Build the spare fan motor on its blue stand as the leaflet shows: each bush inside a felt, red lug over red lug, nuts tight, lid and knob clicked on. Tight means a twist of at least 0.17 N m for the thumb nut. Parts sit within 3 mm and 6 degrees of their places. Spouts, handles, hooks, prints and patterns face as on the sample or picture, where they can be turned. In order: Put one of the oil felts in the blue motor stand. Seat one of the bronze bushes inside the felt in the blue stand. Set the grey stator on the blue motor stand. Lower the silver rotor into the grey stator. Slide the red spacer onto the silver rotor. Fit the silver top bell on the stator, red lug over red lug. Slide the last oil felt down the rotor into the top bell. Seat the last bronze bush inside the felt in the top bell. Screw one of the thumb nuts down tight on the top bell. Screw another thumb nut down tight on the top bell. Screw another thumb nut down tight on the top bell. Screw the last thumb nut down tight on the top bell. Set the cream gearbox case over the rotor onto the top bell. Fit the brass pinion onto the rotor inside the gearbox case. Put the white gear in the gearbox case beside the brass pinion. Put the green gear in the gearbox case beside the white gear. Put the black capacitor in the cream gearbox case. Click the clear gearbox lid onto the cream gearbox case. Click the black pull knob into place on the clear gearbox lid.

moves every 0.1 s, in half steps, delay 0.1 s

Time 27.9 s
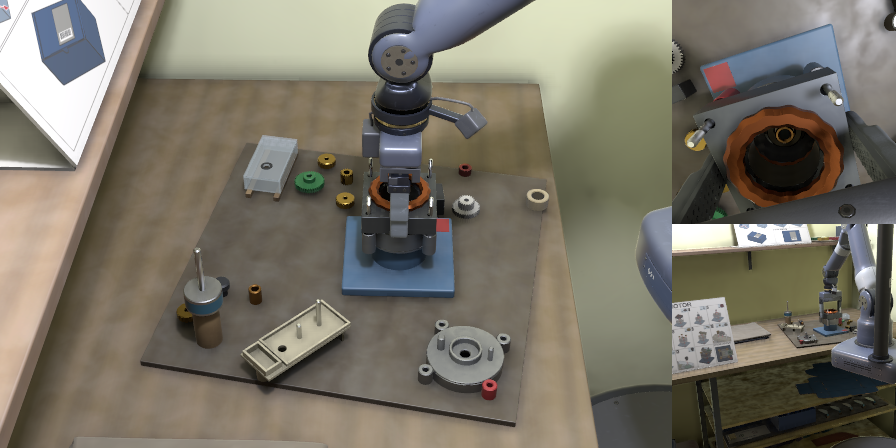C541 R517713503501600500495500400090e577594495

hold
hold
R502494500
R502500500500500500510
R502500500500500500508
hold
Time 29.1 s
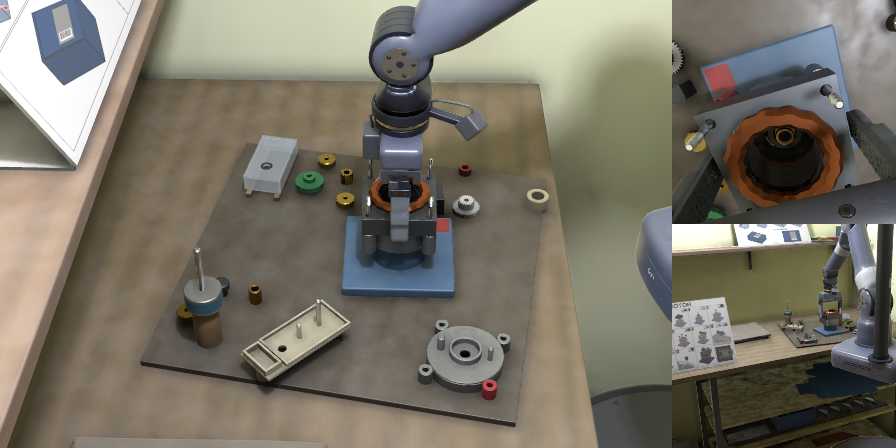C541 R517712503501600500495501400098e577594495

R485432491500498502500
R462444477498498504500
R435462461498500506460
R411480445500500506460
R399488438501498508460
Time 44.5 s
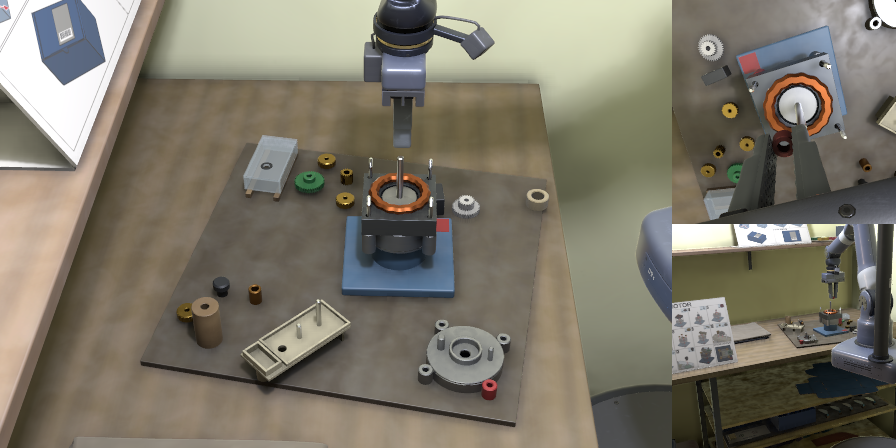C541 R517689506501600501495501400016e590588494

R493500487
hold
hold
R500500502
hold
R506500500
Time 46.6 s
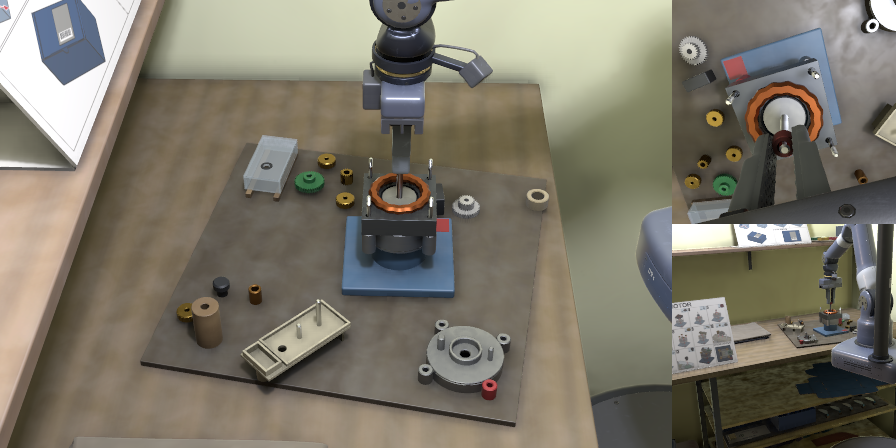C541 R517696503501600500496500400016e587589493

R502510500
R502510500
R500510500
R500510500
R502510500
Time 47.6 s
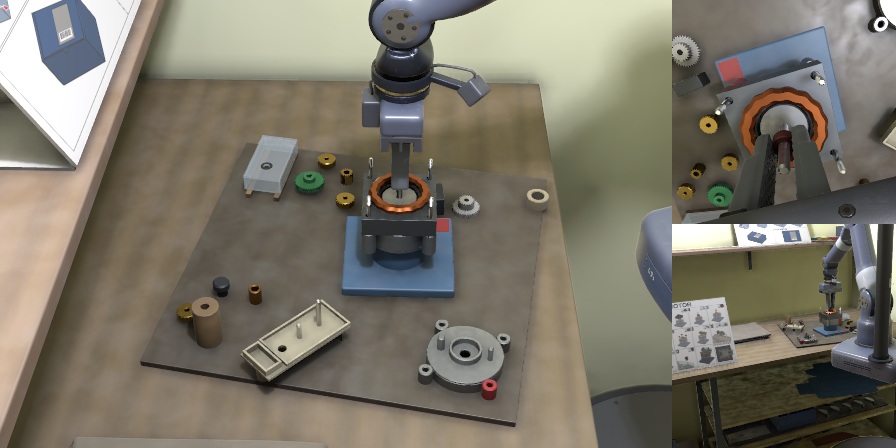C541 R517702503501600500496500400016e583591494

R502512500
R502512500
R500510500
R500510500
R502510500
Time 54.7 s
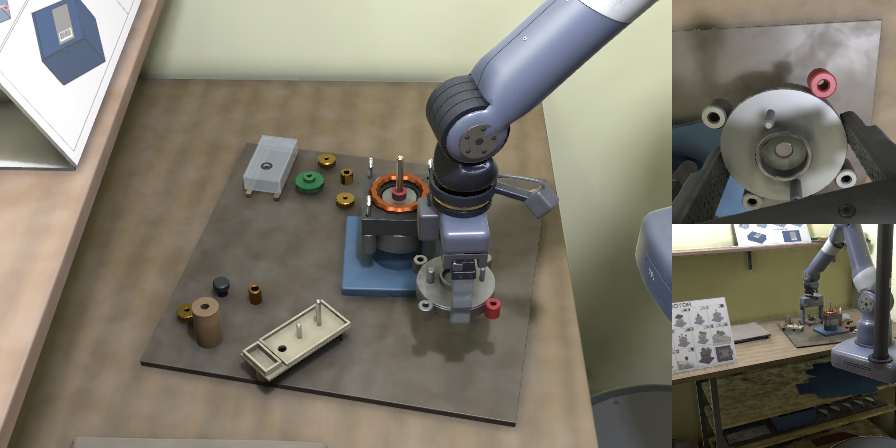C541 R531708470501600500514500401089e589589482

R484428547500446500500
R485442541502452500500
R482448550502444500500
R481456558500434500500
R477464564500426500500
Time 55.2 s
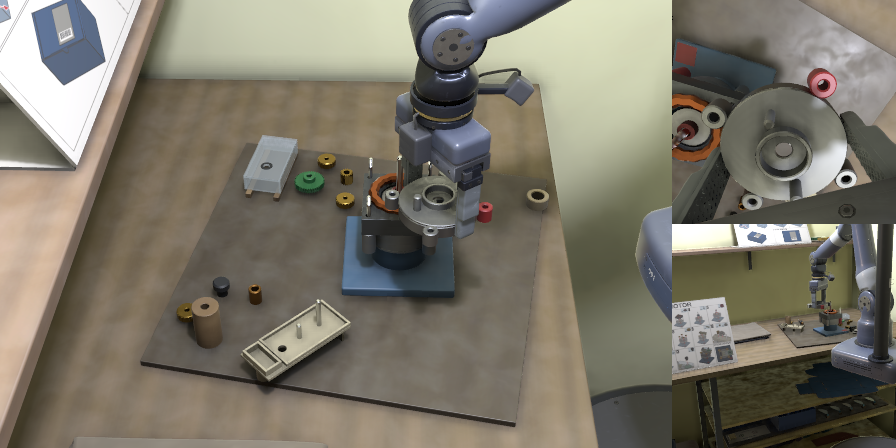C541 R526693482501600500558500419089e595586486

R475472568500422500500
R474484570500420500500
R475496566500426502500
R479502556502436502500
R485508541502450500500
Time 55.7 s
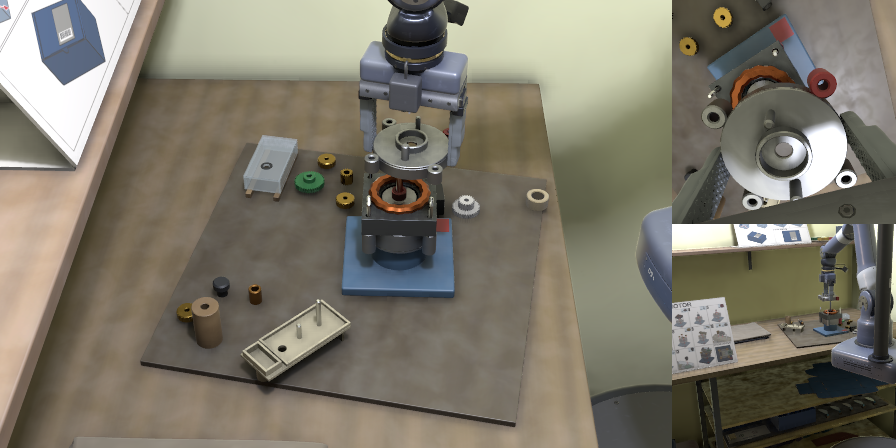C541 R519688500501600500597499476089e593587491

R492516525500470500500
R497522512500486500500
R500514504
hold
hold
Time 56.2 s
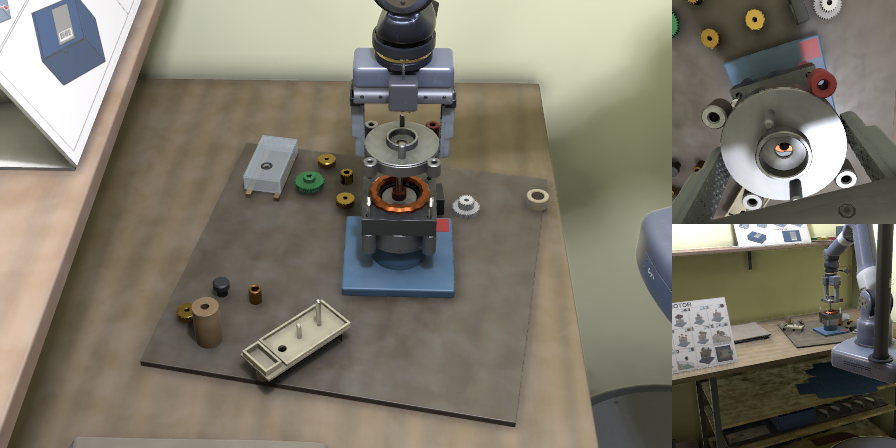C541 R518692504501600501600499496089e588589494

hold
R500500496
R499500492
R497500490
R499502492500502502500
R500506498
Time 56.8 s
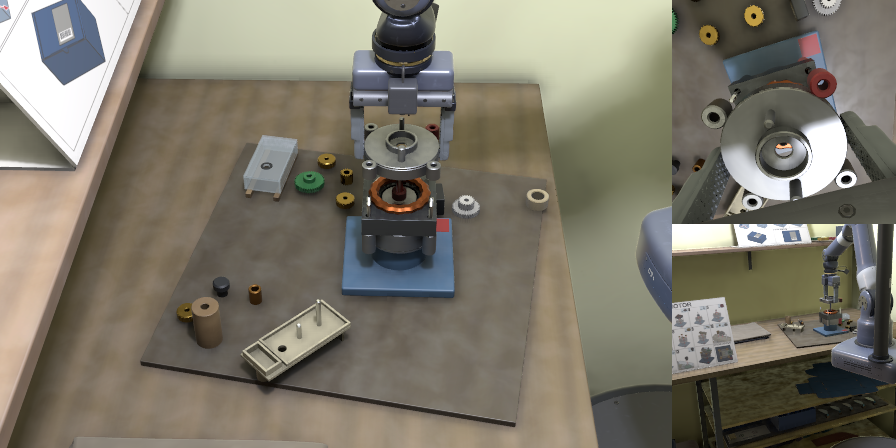C541 R517693503501600501600499495089e588589493

R500508500
R500510500
R502510500
R502510502
R502510502
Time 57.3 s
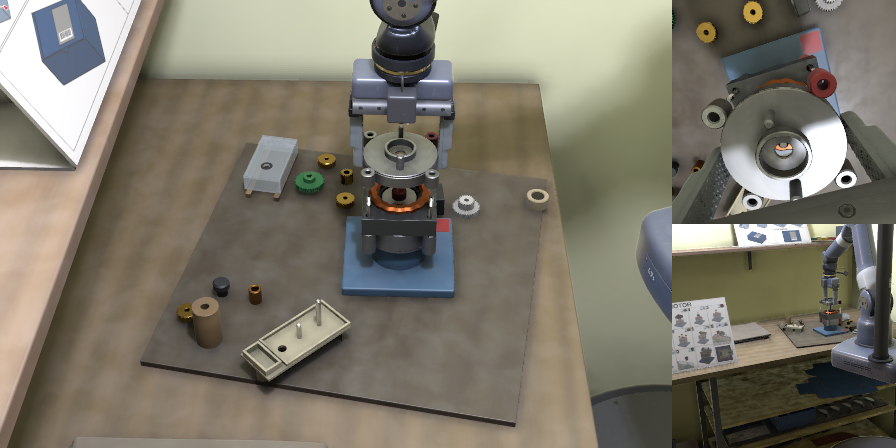C541 R517695503500600501600500495089e587589493

R502510500
R500508500
R500510500
R500510502
R502510500
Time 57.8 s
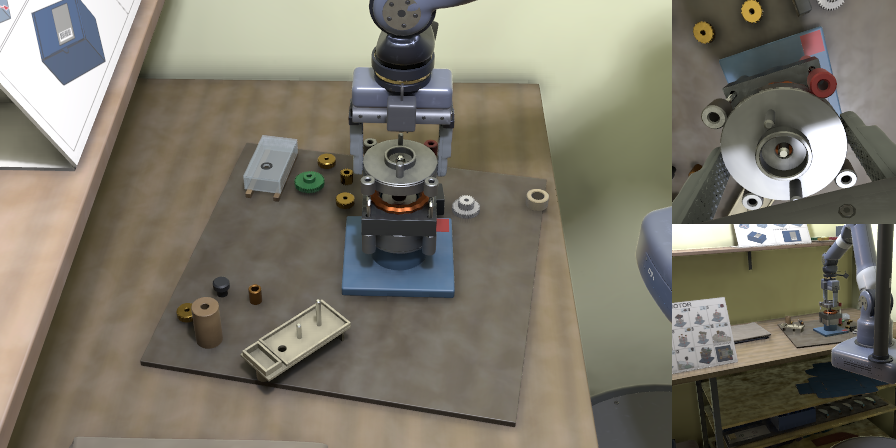C541 R517698503500600501600500495089e585590493

R502510500
R502510500
R500510502
R500510502
R500508500
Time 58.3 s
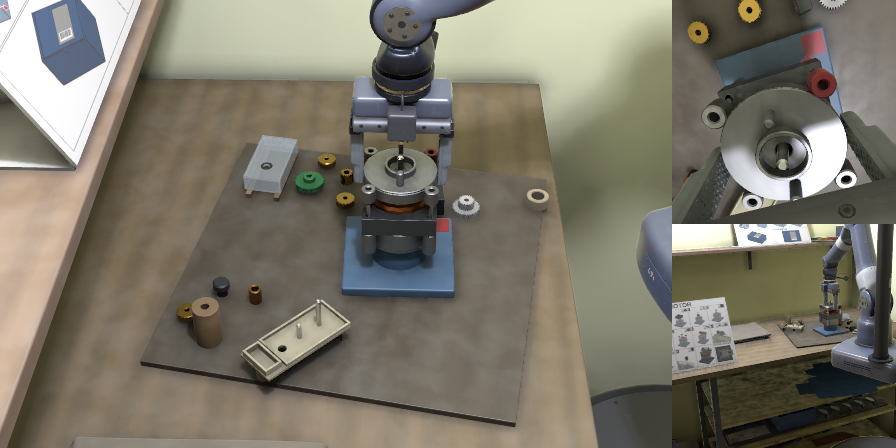C541 R517702503500600501600500495089e584591494

R502508500
R502510500
R500512500
R500510500
R502510500
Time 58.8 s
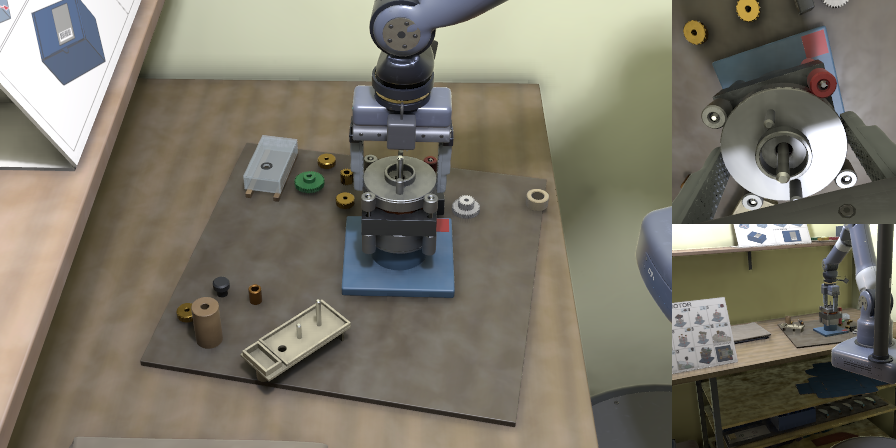C541 R517705503500600501600500495089e582592494

R502510500
R500510500
hold
hold
hold
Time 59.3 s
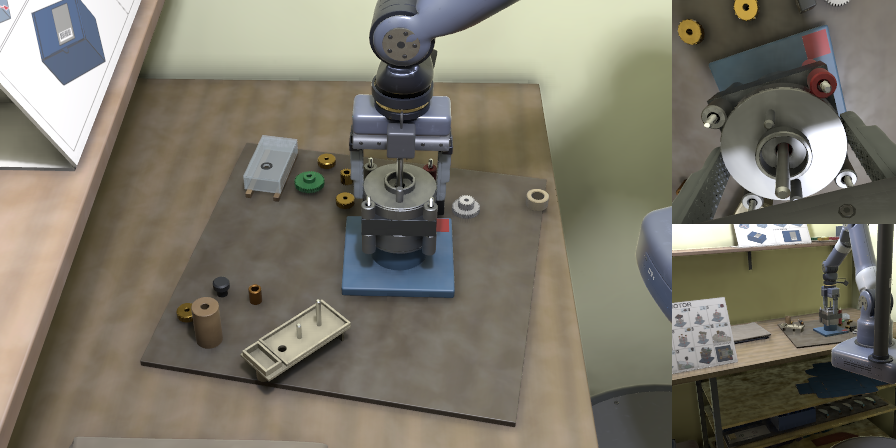C541 R517707503500600501600500495089e580592494

hold
R500500502
R500502500
hold
hold
R500500500
R500500500500500500510
R500500500500500500508
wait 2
R502496500
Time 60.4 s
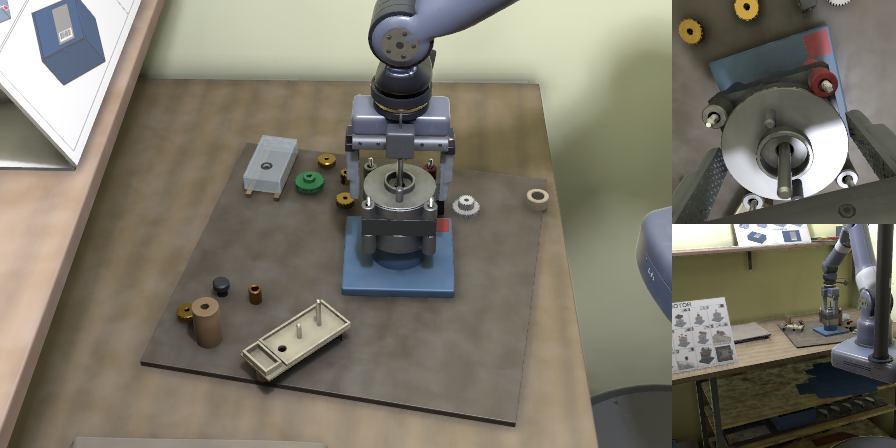C541 R517707503501600501600499495097e580593494

R502484500
R502466502
R506444503
R512430505
R515438507
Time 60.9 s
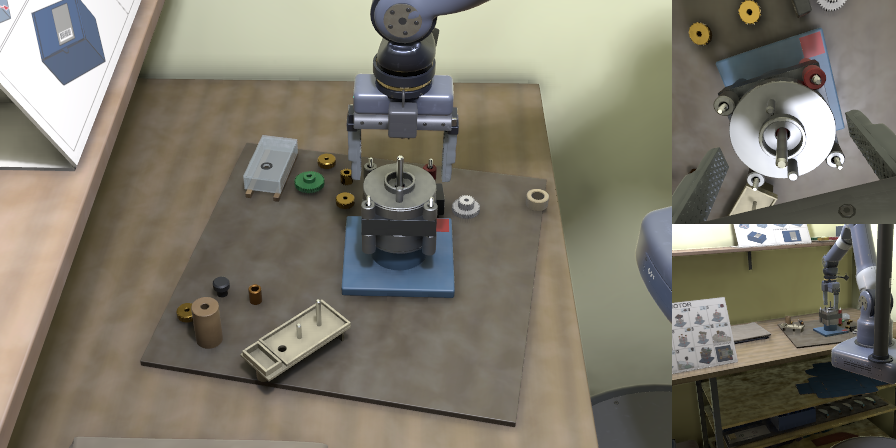C541 R518698503500600501600500495097e585590494

R517456511500500500460
R532478517500500500460
R548496524500502500460
R557506531500502500463
R561516533
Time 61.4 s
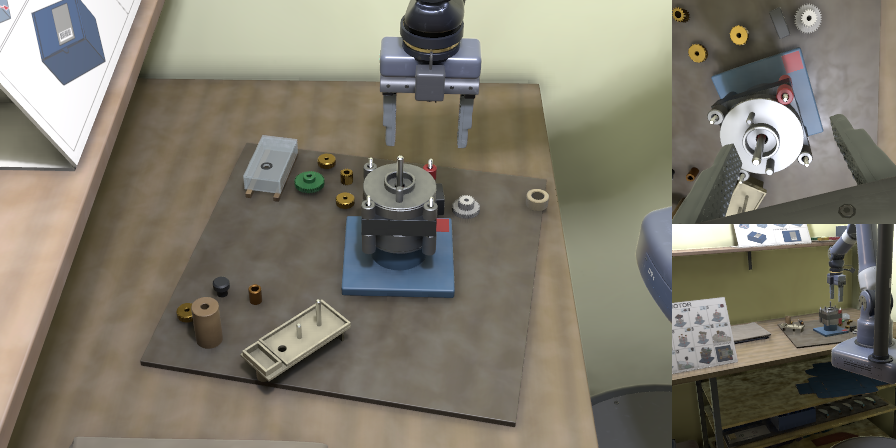C541 R527691508500600501600500494069e595586494

R572528540500502500500
R588538549
R597542554500504500500
R597544554
R592544551502502498500
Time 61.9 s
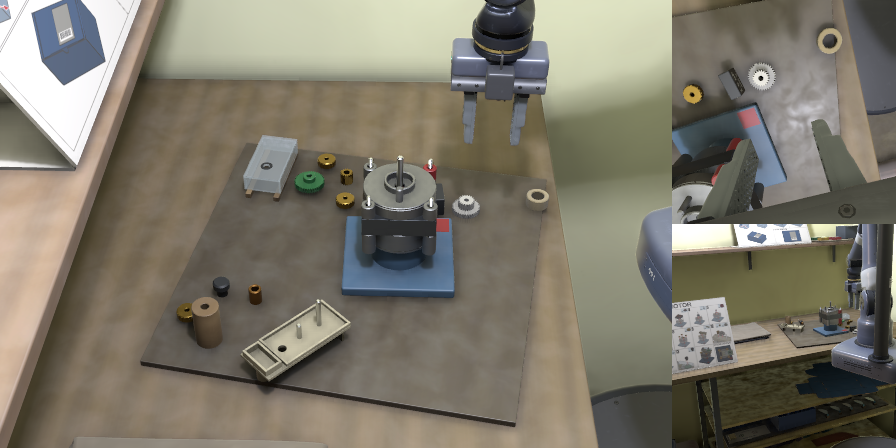C541 R549700520500600500600500492046e605584496

R584544545502502498500
R559554533
R534568521
R515576511
R504574504
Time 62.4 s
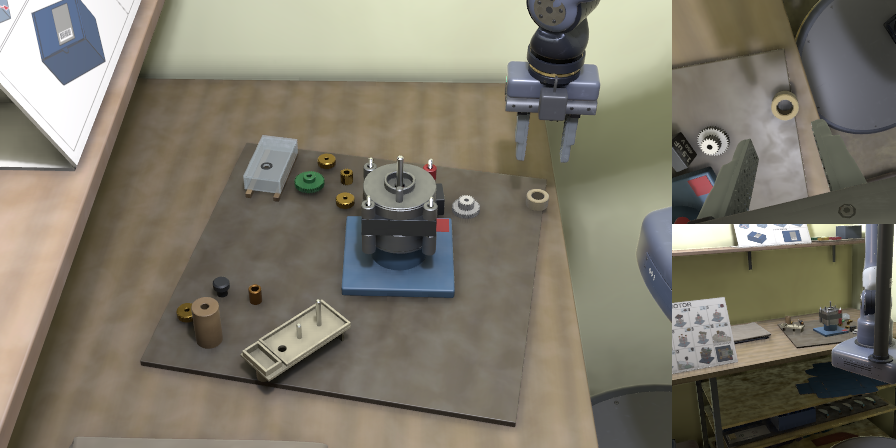C541 R565715529500600500600500491046e604585502

R500560500
R498538500
R500518500
hold
hold
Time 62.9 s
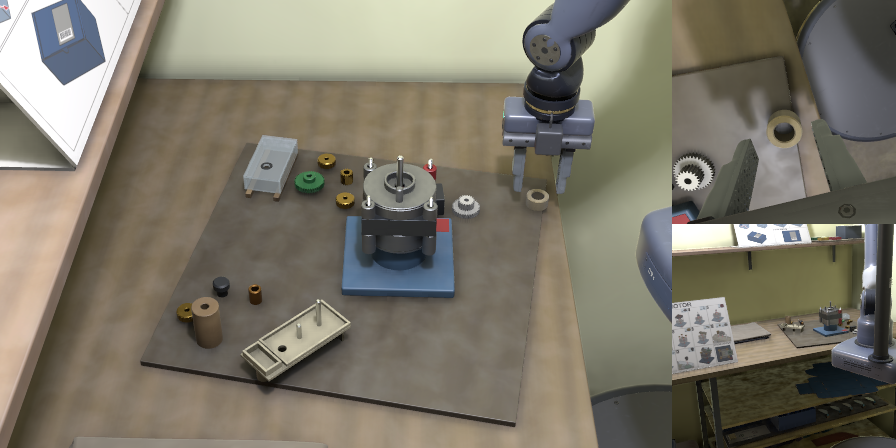C541 R566727529501600500600499491046e592590510

hold
R500510500
R500522500502502500500
R500526500
R500522500500500500500
R502512500
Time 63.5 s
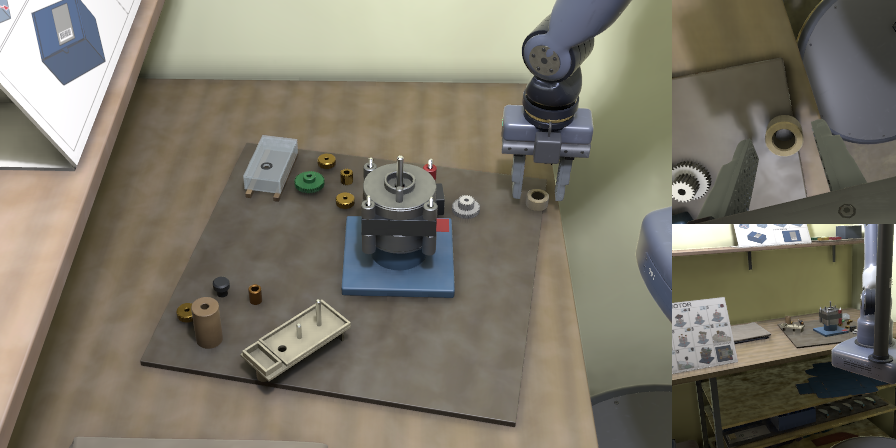C541 R566731529501600501600499490046e587593513

hold
R500500500
R500500500500500500460
R500500500500500500460
R500500500500500500460
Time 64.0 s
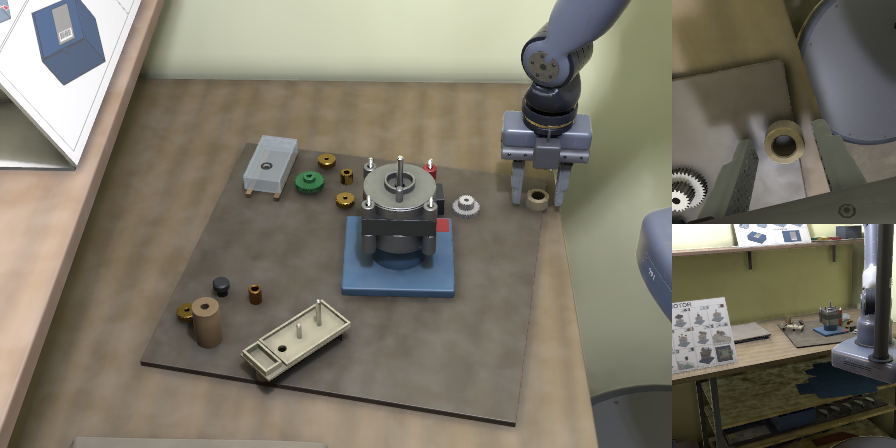C541 R566732529501600501600499490038e587593514

R500500500500500500467
hold
hold
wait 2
R500482498
R494464497
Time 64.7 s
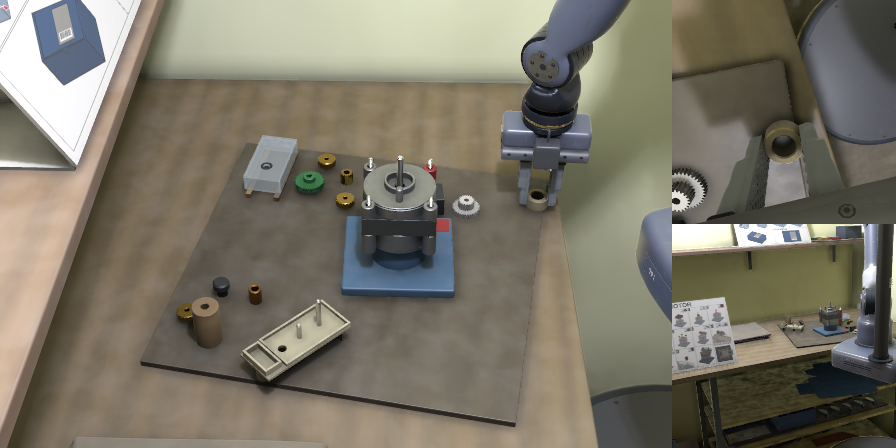C541 R566732529501600501600499490027e587593514

R475444484
R454428474500502500500
R435420463500504500500
R422418456498504500500
R418418455498504500500
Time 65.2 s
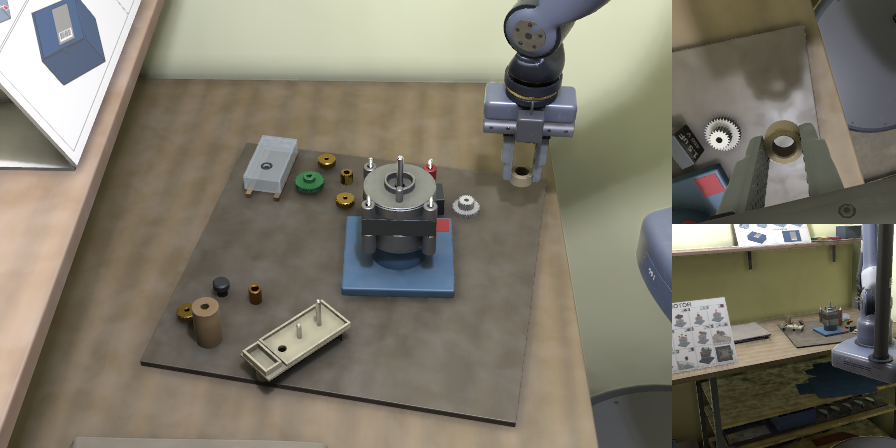C541 R556716524501600501599499489027e597587502

R418418455498504500500
R418422453498504500500
R418426455498504502500
R426438460
R437452465500504500500
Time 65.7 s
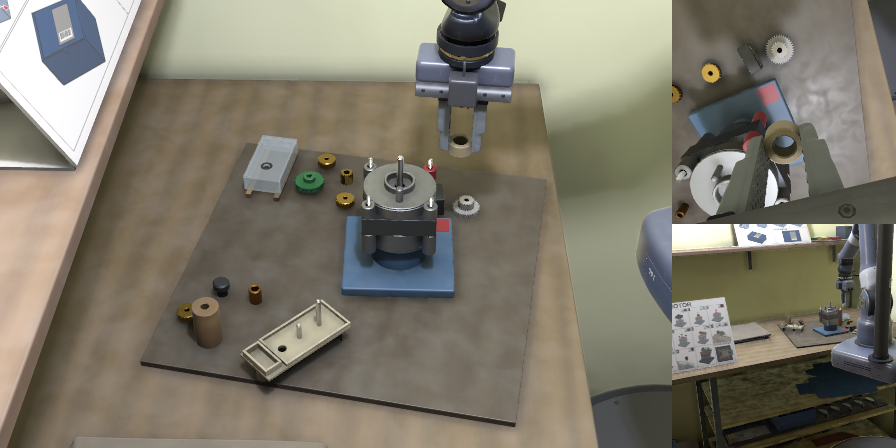C541 R534695512501600501599499485027e599585495

R445472470
R452488474
R460498479498502500500
R471502484
R483502491
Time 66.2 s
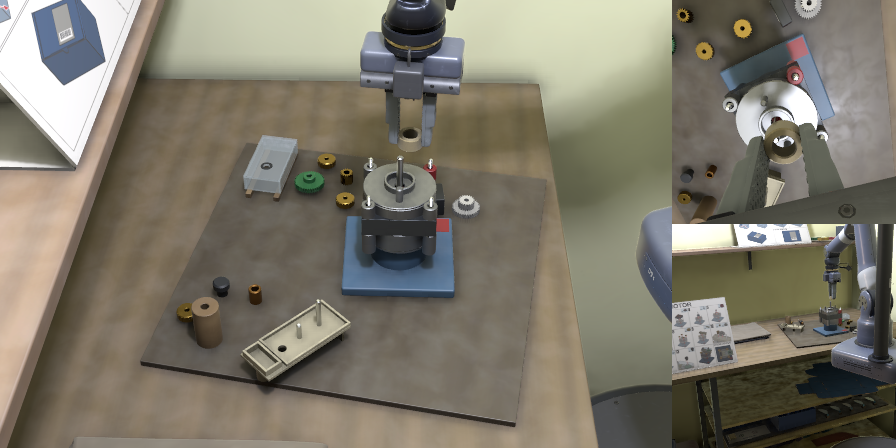C541 R519688504501600501598499482027e592587493

R496500496
hold
hold
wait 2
R502502502
R502506504
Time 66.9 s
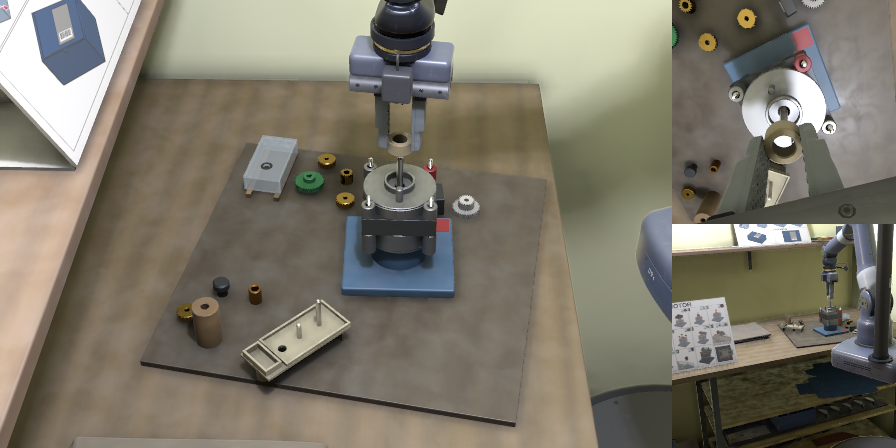C541 R517688503501600500598499482027e590588493

R502510502
R500510502
R500510500
R500510500
R502510500
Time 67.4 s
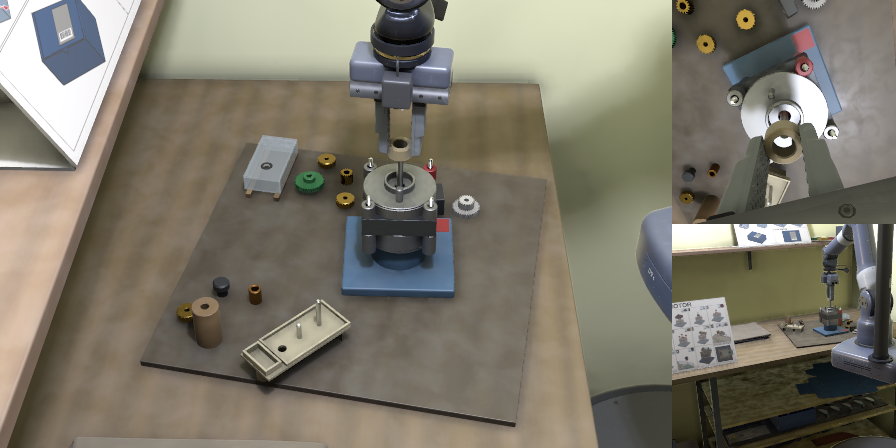C541 R517691503501600500598499482027e589588493

R502510500
R502510502
R500512502
R500512500
R502510500
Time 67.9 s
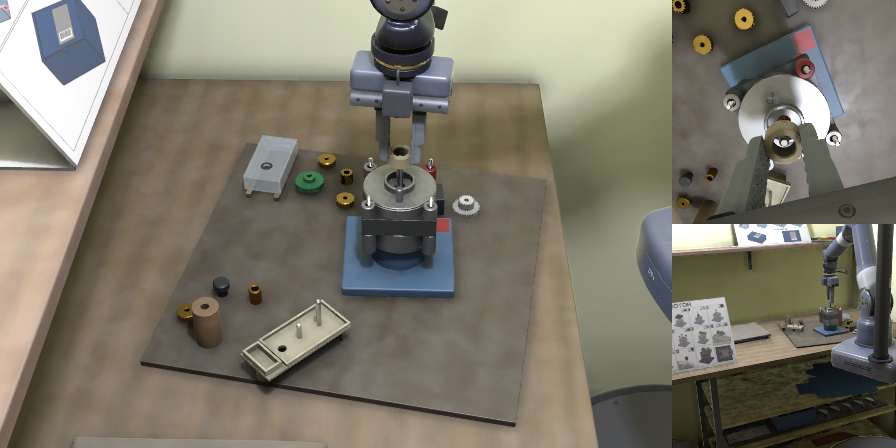C541 R517694503501600500598499482027e587589493

R502508500
R500510500
R500510500
R500510500
R502510502
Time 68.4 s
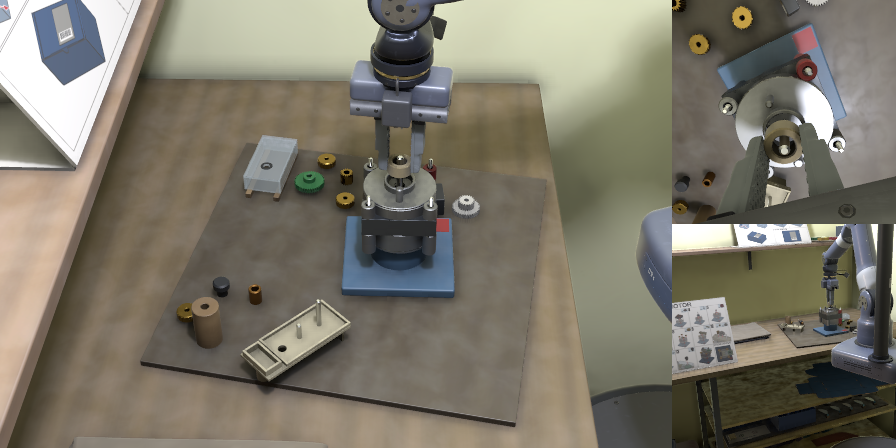C541 R517697503501600500598499482027e586590493

R502512502
R502512500
R500510500
R500510500
R500510500
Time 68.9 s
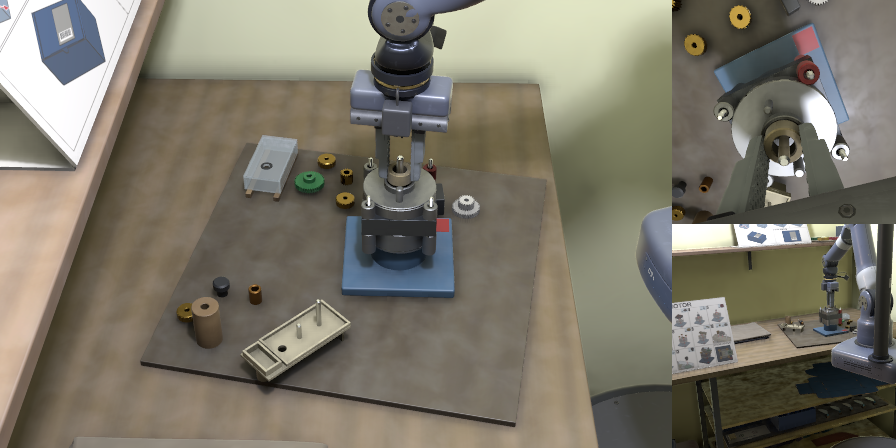C541 R517700503501600500598499482027e584591494

R502508500
R500504502
R500502502
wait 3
R500500502500500500511
hold
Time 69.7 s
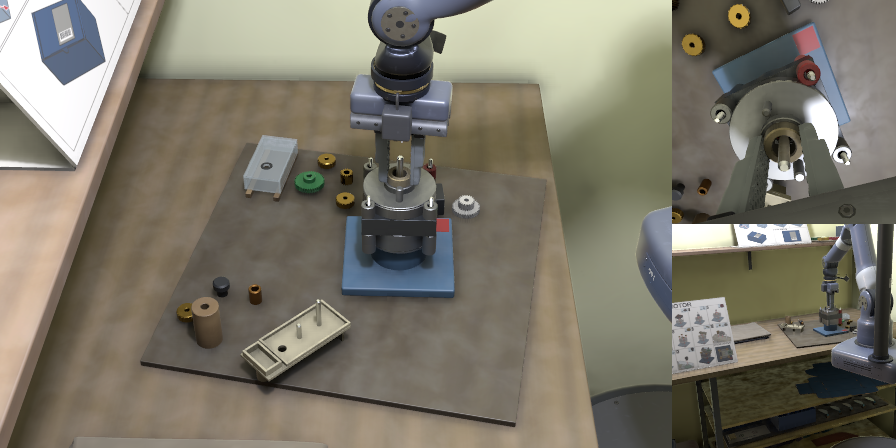C541 R517701503501600500598499482027e583591494

hold
R500500500
R502496500
R502482500
R500466500
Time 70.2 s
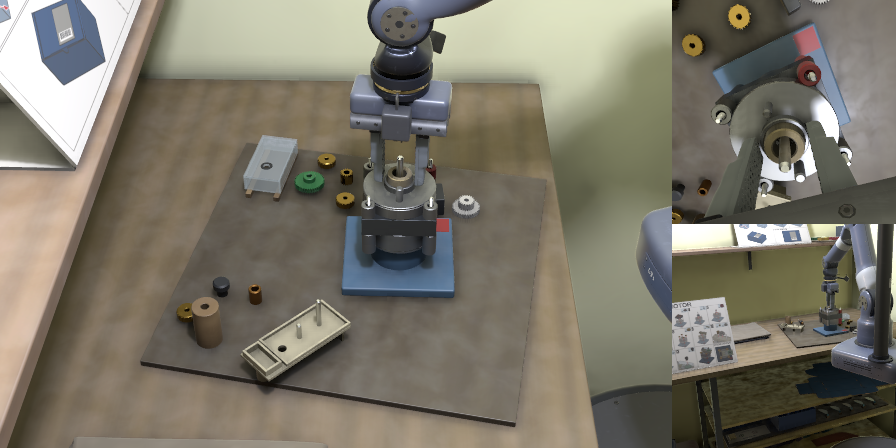C541 R517701503501600500598499482038e584591494

R498454498
R494450497500500500494
R475464490500502500500
R454486482500504500500
R440502475500504500500
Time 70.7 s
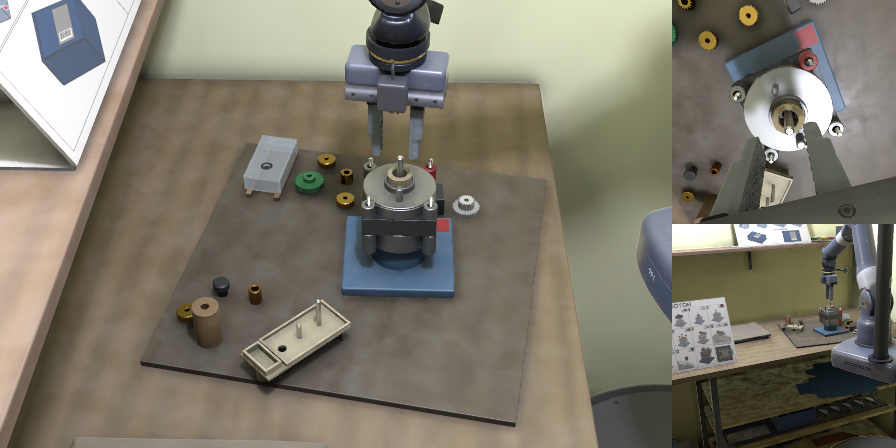C541 R514691502501600500598499482032e587589493

R434510473500504500500
R419520469500506500500
R407528462500508500500
R398532458500508502500
R400532460500506502500
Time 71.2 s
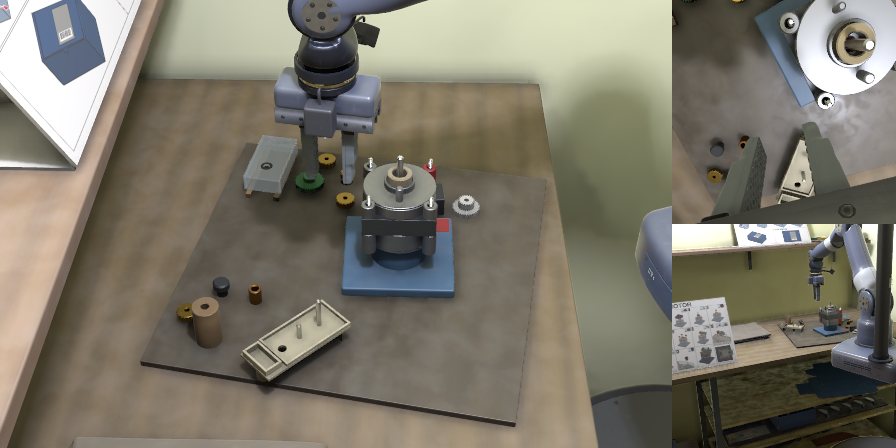C541 R494695494502600501597499476032e570599490

R413534465500506502500
R432538474
R461558485498502502500
R485580493
R498586500500502500500
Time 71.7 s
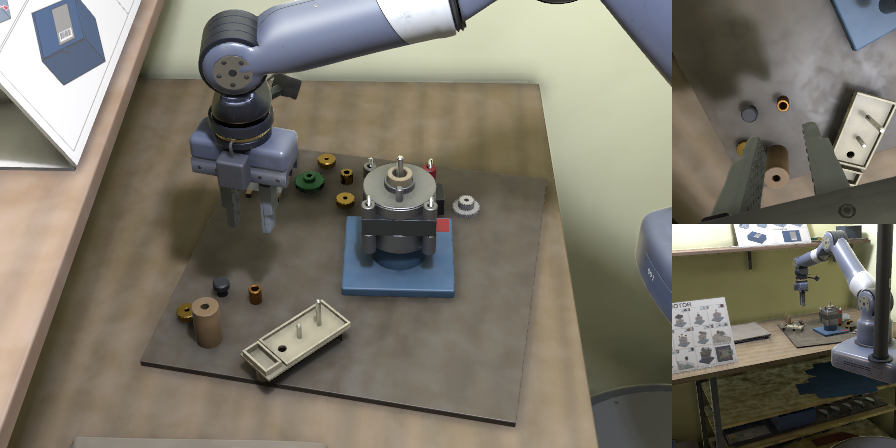C541 R473706485501600501596499472032e552616487

R500580500
R500560502
R500536502
R502516502
hold
